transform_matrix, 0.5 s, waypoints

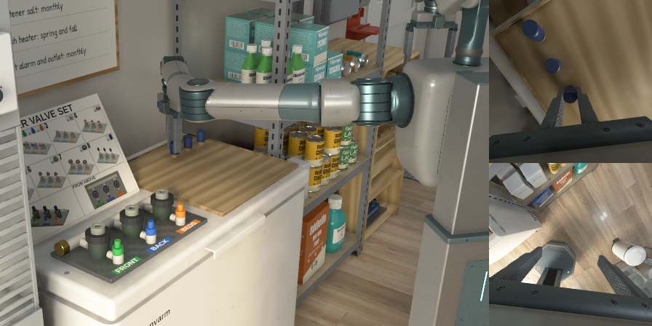R 504 -140 1162, 0 0 -100, 0 -100 0, 128. L 578 658 891, 0 0 -100, -92 -40 0, 27. Base. Camera -1382 915 1691, 89 -22 -40, -23 -97 4
right matrix: 1.000 -0.001 -0.002 0.504 -0.001 -1.000 -0.001 -0.140 -0.002 0.001 -1.000 1.162; gripper: 0.128
left matrix: 0.398 -0.917 0.000 0.578 -0.917 -0.398 -0.004 0.658 0.004 0.002 -1.000 0.891; gripper: 0.027
base: 0.000 0.000 0.000

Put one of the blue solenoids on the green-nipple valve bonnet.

right matrix: 1.000 -0.001 -0.003 0.504 -0.001 -1.000 0.000 -0.140 -0.003 0.000 -1.000 1.162
left matrix: 0.426 -0.905 0.002 0.560 -0.905 -0.426 0.000 0.666 0.001 -0.002 -1.000 0.965; gripper: 0.023
